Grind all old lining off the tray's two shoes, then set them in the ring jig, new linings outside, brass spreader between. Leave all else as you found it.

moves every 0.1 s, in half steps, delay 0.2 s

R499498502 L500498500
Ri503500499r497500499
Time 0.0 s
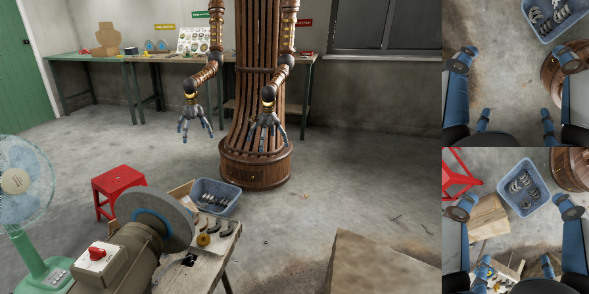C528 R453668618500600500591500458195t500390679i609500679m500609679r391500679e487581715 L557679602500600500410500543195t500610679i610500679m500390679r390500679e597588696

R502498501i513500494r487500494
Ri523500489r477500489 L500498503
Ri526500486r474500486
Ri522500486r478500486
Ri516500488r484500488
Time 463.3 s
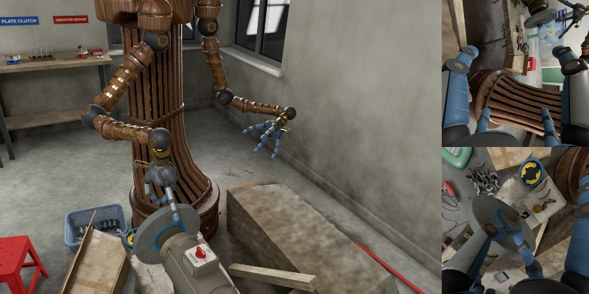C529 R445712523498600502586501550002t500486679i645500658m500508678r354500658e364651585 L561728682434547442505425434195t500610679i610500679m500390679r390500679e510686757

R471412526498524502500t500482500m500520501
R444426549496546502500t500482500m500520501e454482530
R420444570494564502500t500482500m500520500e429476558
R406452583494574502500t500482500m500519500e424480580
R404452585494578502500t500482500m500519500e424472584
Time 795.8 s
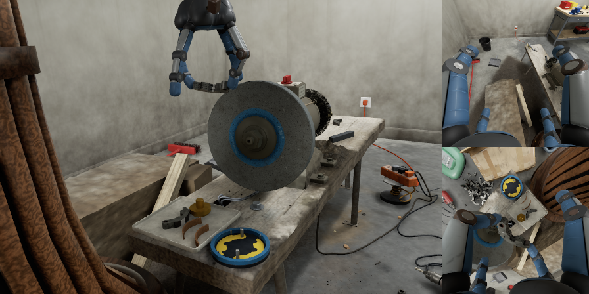C517 R493526433501600500412501547088t500446678i616500677m499553678r384500677e506441334 L367433559564550558571434477195t500610679i610500679m500390679r390500679e283465449

R451604535500436500500
R452604533500436500500
R450602532500436500500
R451602531502438501500
R452602533502438501500m502459483
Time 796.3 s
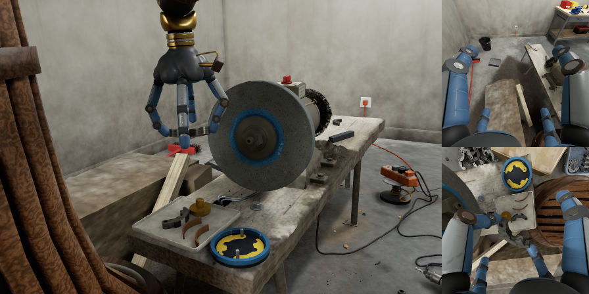C517 R479557442501600499402501481088t500446678i616500677m499553678r384500677e519450356 L367433559564550558572434477195t500610679i610500679m500390679r390500679e283465449

R454602534500436500500
R454602534500436500500
R457602533502442501500
R462600531502448501500m499459483
R478588525502466501500
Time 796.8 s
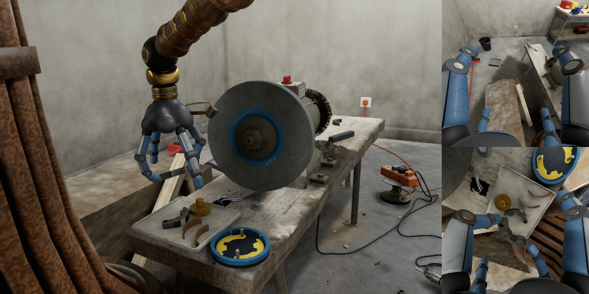C517 R467583450501600500426500433088t500446678i616500677m501553678r384500677e519460383 L367433559564550558572434477195t500610679i610500679m500390679r390500679e283465449

R494572517500486500500
R502556510
R503544508502500501500
R502534505
R501526503
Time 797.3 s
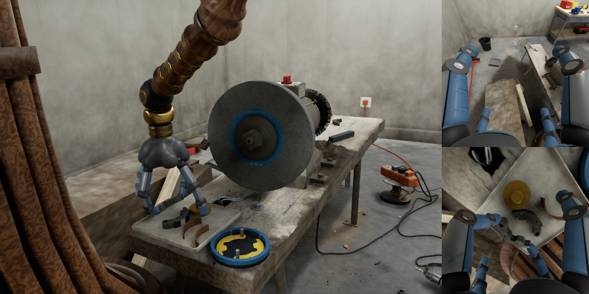C517 R463603455500600500442500418088t500446678i616500677m500553678r384500677e512467394 L367433559564550558572434477195t500610679i610500679m500390679r390500679e283465449

R497514501
hold
R500504500
hold
hold
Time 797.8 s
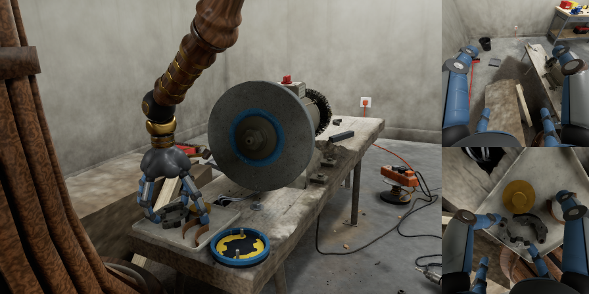C517 R464608455500600501442500418088t500446678i616500677m500553678r384500677e511468395 L367433559564550558572434477195t500610679i610500679m500390679r390500679e283465449

hold
hold
hold
hold
hold
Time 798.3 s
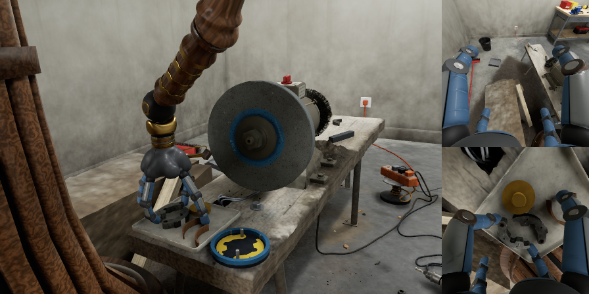C517 R464608455500600501442500418088t500446678i616500677m499553678r384500677e511468395 L367433559564550558572434477195t500610679i610500679m500390679r390500679e283465449

hold
hold
hold
hold
hold
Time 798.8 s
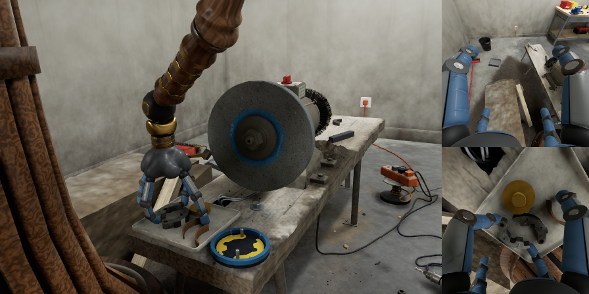C517 R464608455500600501442500418088t500446678i616500677m499553678r384500677e511468395 L367433559564550558572434477195t500610679i610500679m500390679r390500679e283465449

hold
hold
hold
hold
hold
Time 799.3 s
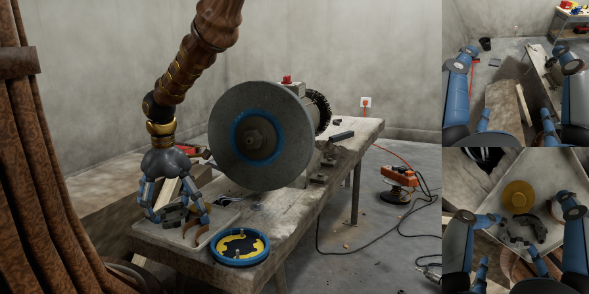C517 R464608455500600501442500418088t500446678i616500677m499553678r384500677e511468395 L367433559564550558572434477195t500610679i610500679m500390679r390500679e283465449

hold
hold
hold
hold
hold
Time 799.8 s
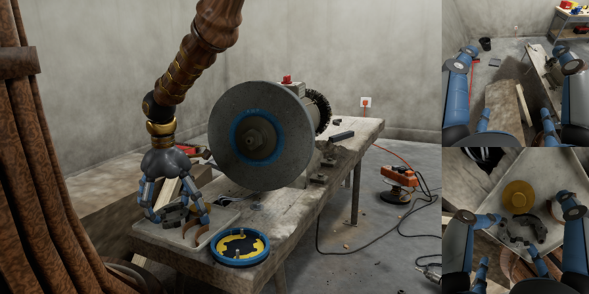C517 R464608455500600501442500418088t500446678i616500677m499553678r384500677e511468395 L367433559564550558572434477195t500610679i610500679m500390679r390500679e283465449

hold
hold
hold
hold
hold
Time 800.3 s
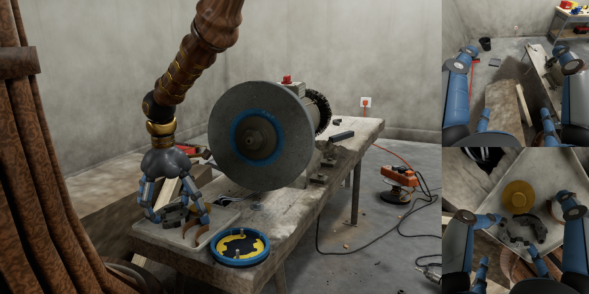C517 R464608455500600501442500418088t500446678i616500677m499553678r384500677e511468395 L367433559564550558572434477195t500610679i610500679m500390679r390500679e283465449

hold
hold
hold
hold
hold
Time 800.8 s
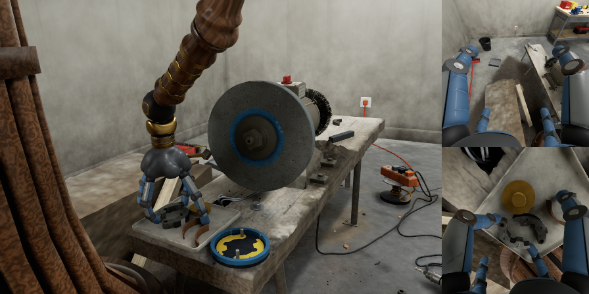C517 R464608455500600501442500418088t500446678i616500677m499553678r384500677e511468395 L367433559564550558572434477195t500610679i610500679m500390679r390500679e283465449

Rt500521493m501470490
Rt500506498m500491498
Rt500499500m500501500
Rt500499500m500501500
Rt500499500m500501500
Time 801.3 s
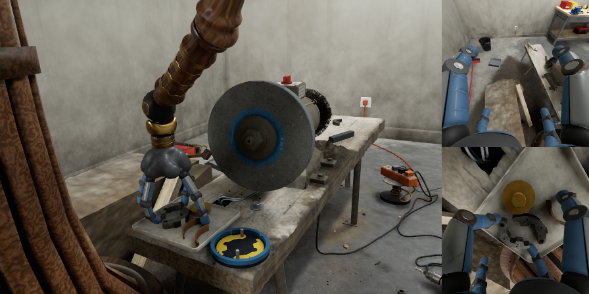C517 R464608455500600501442500418089t500445678i616500677m499554679r384500677e511468395 L367433559564550558572434477195t500610679i610500679m500390679r390500679e283465449

Rt500498500m500501500
Rt500495500i507500497m500506500r493500497
Rt500494500i516500491m500507500r482500490
Rt500496500i517500491m500505500r480500488
Rt500499500i516500490r482500488
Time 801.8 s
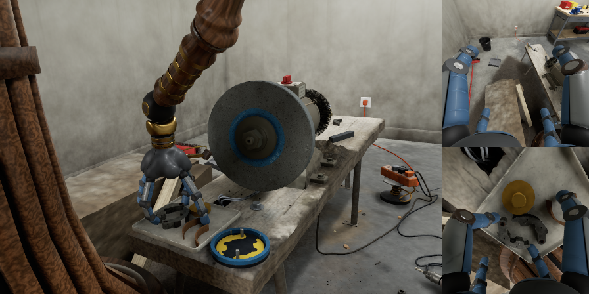C517 R464608455500600501442501418098t500440678i619500675m499559679r381500676e510468395 L367433559564550558572434477195t500610679i610500679m500390679r390500679e283465449

Ri514500490r487500490
Ri512500491r491500493
Ri509500493r493500495
Ri505500496
Rr498500498
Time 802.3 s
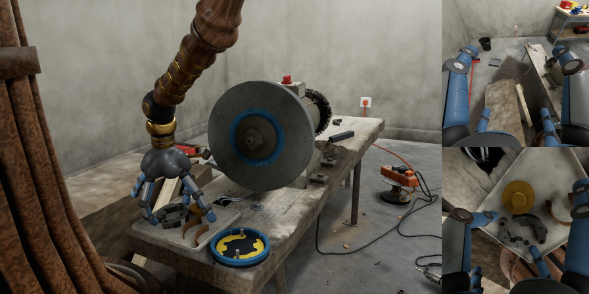C517 R464608455500600501442501418104t500438678i643500660m499562679r358500660e510468395 L367433559564550558572434477195t500610679i610500679m500390679r390500679e283465449

hold
hold
Rr495500496
Rr495500496
hold
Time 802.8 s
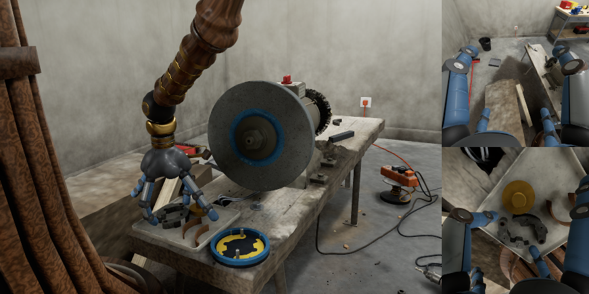C517 R464608455500600501442501418104t500438678i646500658m499562679r359500662e510468395 L367433559564550558572434477195t500610679i610500679m500390679r390500679e283465449

hold
hold
hold
hold
hold
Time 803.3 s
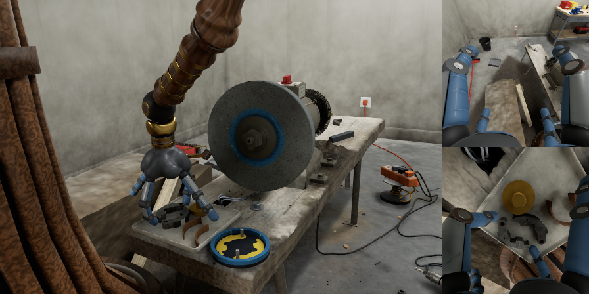C517 R464608455500600501442501418104t500438678i646500658m499562679r354500658e510468395 L367433559564550558572434477195t500610679i610500679m500390679r390500679e283465449

hold
hold
R499504502t500504500m501496500
R502504501498500499500m501495500
R502504501t500504500
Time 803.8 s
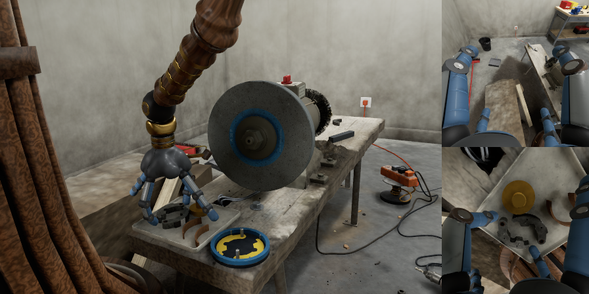C517 R464608455500600501442501418104t500438678i646500658m499562679r354500658e510468395 L367433559564550558572434477195t500610679i610500679m500390679r390500679e283465449

Rt500504500m500495500
Rt500504500m500495500
Rt500504500m500495500
Rm500494499
Rt500515496i497500503m500478493r503500503
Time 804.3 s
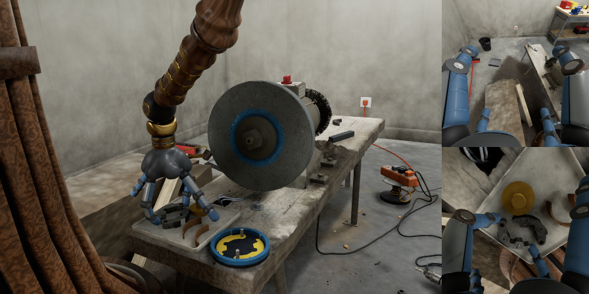C517 R464608455500600500442500418092t500444679i646500658m500556679r354500658e510468395 L367433559564550558572434477195t500610679i610500679m500390679r390500679e283465449

Rt500525491i493500506m500463486r507500506
R499502502t500529489i491500508m500459483r508500506
Rt500529489i492500507m500459483r508500506
Ri492500506r508500506
Rt500528490i492500506r508500506
